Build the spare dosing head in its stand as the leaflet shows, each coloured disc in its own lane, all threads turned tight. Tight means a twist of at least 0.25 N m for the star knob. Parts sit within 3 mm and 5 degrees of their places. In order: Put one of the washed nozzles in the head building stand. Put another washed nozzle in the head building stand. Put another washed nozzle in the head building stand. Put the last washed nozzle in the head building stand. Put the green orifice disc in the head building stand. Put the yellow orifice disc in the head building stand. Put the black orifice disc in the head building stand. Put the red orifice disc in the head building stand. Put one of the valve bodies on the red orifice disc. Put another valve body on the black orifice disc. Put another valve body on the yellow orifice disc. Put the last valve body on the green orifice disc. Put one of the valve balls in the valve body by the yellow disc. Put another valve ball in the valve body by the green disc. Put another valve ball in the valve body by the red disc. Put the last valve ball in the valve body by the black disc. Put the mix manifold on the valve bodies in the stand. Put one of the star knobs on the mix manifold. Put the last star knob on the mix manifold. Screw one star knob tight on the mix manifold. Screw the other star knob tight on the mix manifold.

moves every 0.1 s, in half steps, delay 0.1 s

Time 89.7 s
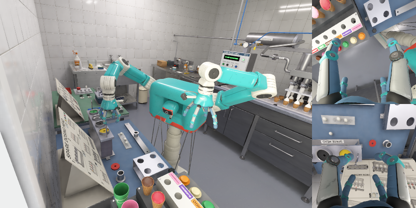C523 R450610438500600501477501403066t500460623i540500623m500540623r460500623e451547510 L559576401500600500423500564126t500573623i573500623m500427623r427500623e628538417

R531584458e524554453
R518596474e509556470
R508602488e498556478
R504604497e495554485
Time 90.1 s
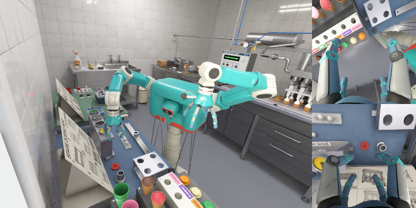C523 R458631428500600500477500403066t500460623i540500623m500540623r460500623e457562498 L559576401500600500423500564126t500573623i573500623m500427623r427500623e628537417

R500604502e495556485
R500606502e498562486
R498600500e501564486
R500594502e508560486
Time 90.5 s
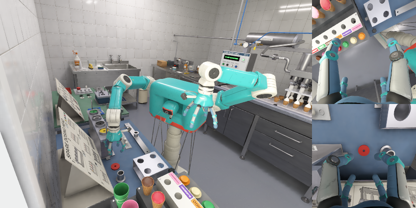C523 R458651428500600500477500403066t500460623i540500623m500540623r460500623e457571496 L559576401500600500423500564126t500573623i573500623m500427623r427500623e628537417

R502572500e507552493
R502550500e507538495
R500526502e504520497
R500510502
